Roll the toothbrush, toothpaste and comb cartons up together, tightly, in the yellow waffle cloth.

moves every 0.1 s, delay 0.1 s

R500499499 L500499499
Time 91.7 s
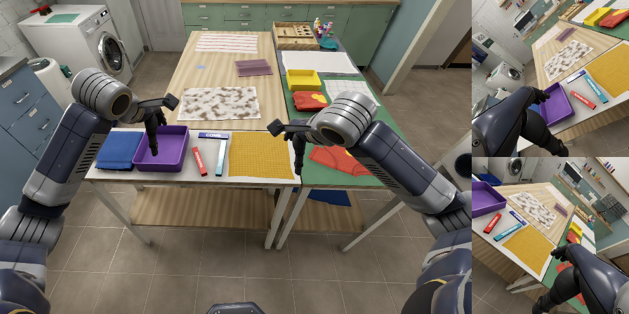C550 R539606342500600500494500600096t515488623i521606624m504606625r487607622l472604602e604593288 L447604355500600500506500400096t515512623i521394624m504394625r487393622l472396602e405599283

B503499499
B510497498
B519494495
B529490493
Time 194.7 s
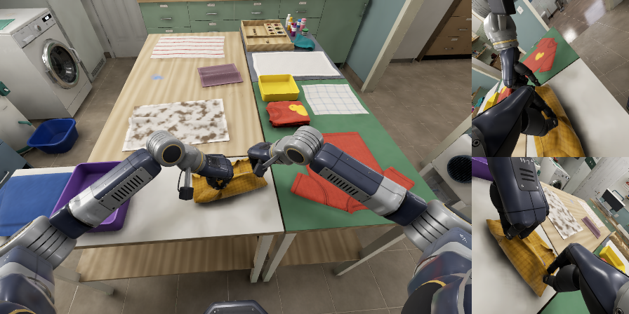C550 R518638349500600500438500579000t515539625i517552626m507545563r490543556l478542551e599600287 L490639336498599510403500475000t515462625i517450625m507455563r489457556l478458551e407606279

R501499495501500500500 L500500496501500501500
R505501484504500503500 L501503488505500502500
R509503474507500505500 L501506480509500502500
R510506471507500506500 L502508477510500502500
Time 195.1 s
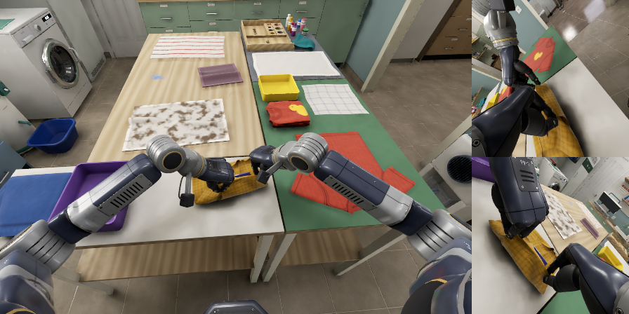C550 R519638345497600504438495579000t515539625i517552626m507545563r490543556l478542551e601602282 L490640333496599515403500475000t515462625i517450625m507455563r489457556l478458551e407607277

R508511473507500505500 L501510479509500502500
R507515478506500504500 L500513483508500502500
R505517482505499504500 L500515487506500502500
R503519488503499503500e503505473 L500515491504500501500
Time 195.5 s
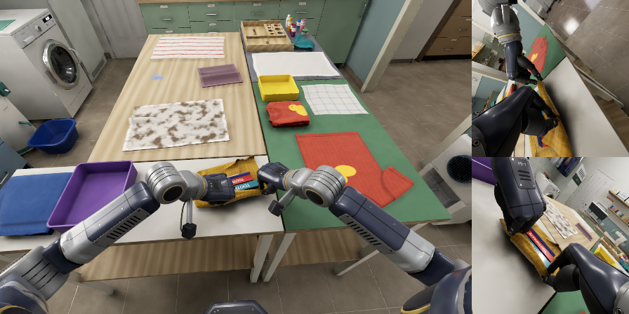C550 R523643336490598514439482577000t515539625i517552626m507545563r490543556l478542551e604612263 L490645326493596528403500475000t515462625i517450625m507455563r489457556l478458551e405613268

R502518492e502502484 L499514494
R501510496500500500500e501501493 L499508497
R500503498e500501498
Re501500500 L500500499
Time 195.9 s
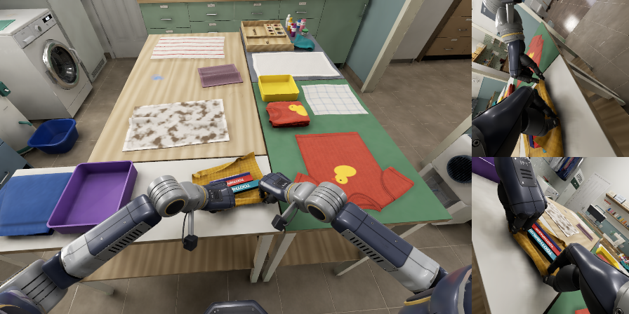C550 R523649333487598516439480577000t515539625i517552626m507545563r490543556l478542551e605613254 L490650324492595530403500475000t515462625i517450625m507455563r489457556l478458551e406616262

hold
hold
hold
L499500499
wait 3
R501499498t503527488i505475488m500500501r500499501l500500501 L498500499t503473489i505524488m500500501r500501501l500500501
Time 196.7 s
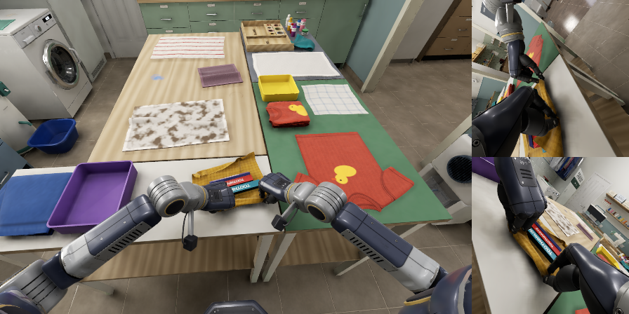C550 R523650333488598516439480577000t515539625i517552626m507545563r490543556l478542551e605613254 L490650324492595530403500475000t515462625i517450625m507455563r489457556l478458551e406616262

R502499497t501510495i501493496m500499505r500498504l501498503 L496500499t501493496i501503497m500501505r500500503l501501504
R503500495t501491499i499513501m500501507r500497508l501497505 L494500498t500515500i499481501m500501509r501502508l501502507
R503500494t500486500i498517500m500499509r500499506l500498504 L493500497t500521500i498473501m500499507r501502508l501502504
R503499494t501483500i499518499m500498505r500499503l500499503 L493500497t500524500i499476500m500500506r500502506
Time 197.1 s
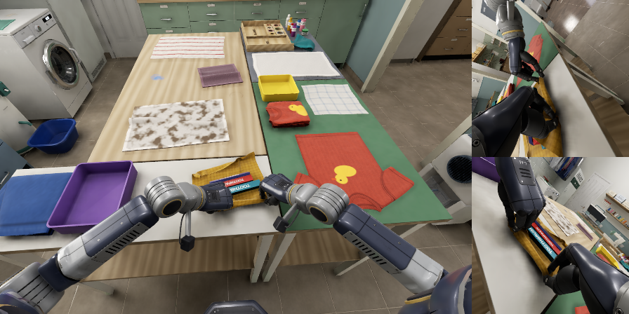C550 R524650331488598516439480577000t515537624i516557626m507545569r490540561l479539555e606613253 L488650324492595530403500475003t515466624i516442625m507456570r490458561l479460556e405616261

R503498494t500490500i499509499m500499504r500500502 L493501496t500512499i499487499r500501503l500500502
R503494494t500497500i500502500r500500502l501500502 L493500494498500500500t500503499i500497499l500500502
R502489495500501500500r500500502 L491498491496500499500r500500501
R496481500498503499500r500500502l501500502 L487494489495500499500l500500501
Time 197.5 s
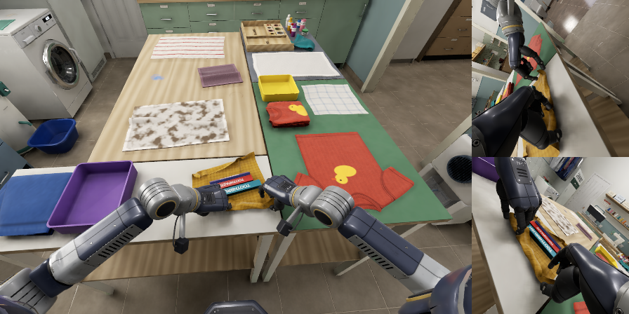C550 R526648329488598516439480577018t515524624i515570625m507544574r490540564l479539557e607612251 L485650322493596528403500475029t515483624i515423625m507456574r490460565l478460558e403615258

R487476506495505497500l500500502 L484490488494500499500l500500501
R477483515494507495500 L477485488493500498500e483486493
R468493522493510496500e467508557 L470480488492500498500e479483490
R464498525493512496500e464501560 L466479488493500498500
